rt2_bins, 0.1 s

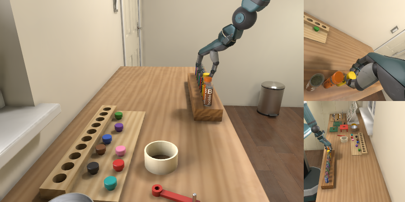R 500 -100 146, 0 0 -100, 97 -25 0, 22, tips 15 28 124, 24 65 126, 6 66 125. Base. Camera 257 750 394, 46 -80 -39, -87 -50 -1

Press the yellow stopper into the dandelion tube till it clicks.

0 128 128 128 128 128 128 237 128 128 128 128 128 128 128 128 128 128 128 128
